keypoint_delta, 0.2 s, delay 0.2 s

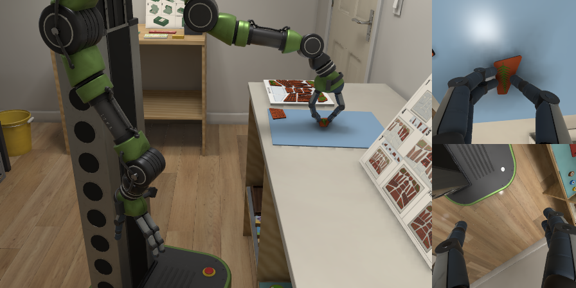R -198 696 857, 9 99 -12, 82 -14 -56, 126, tips 0 -75 146, 12 74 147, -12 74 147. L 358 493 1242, 0 100 0, 96 0 -28, 20, tips 0 19 144, 12 -20 146, -12 -17 146. Base. Camera 1347, 0 43 90, 100 -1 0

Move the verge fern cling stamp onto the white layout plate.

R500500500500500500500500500i500500500m500500500 L472464560486500506514500497t500490497i500508497m500507497 B500500500
